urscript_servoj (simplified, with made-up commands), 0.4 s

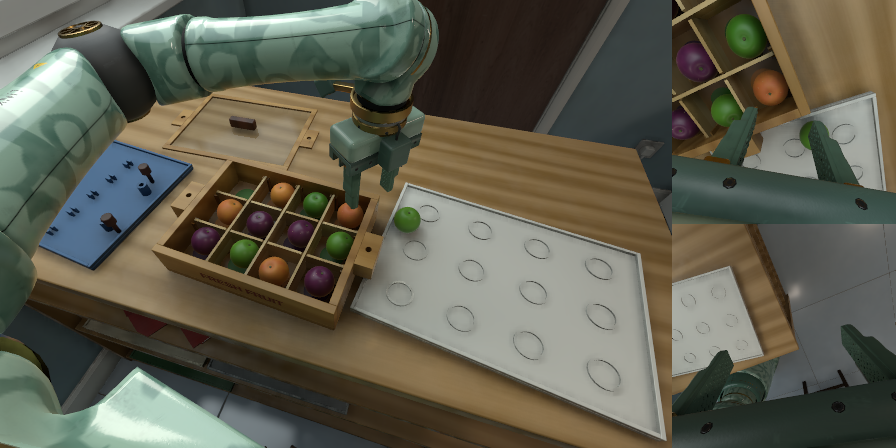R joints 136 52 -99 76 -131 143 149, 542 -384 303, 0 0 -100, 0 -100 0, 110. L joints 97 34 -80 104 128 -121 -10, 507 134 92, -1 1 -100, 86 -51 -1, 53. Torso joints 216. Base. Head 26 52. Camera 188 33 441, 55 27 -79, 44 -90 0
right: servoj([2.3754, 0.9155, -1.7338, 1.3316, -2.2862, 2.5003, 2.5936])
right: rq_move(0)
left: servoj([1.6969, 0.5850, -1.4014, 1.8109, 2.2267, -2.1061, -0.1726])
left: rq_move(131)
set_torso([0.216])
set_base([0.000, 0.000, 0.0000])
set_head([0.4550, 0.9158])

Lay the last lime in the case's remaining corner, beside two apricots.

left: servoj([1.6662, 0.3846, -1.4106, 1.6105, 2.1414, -2.0705, -0.1988])
set_base([0.000, 0.000, -0.0003])
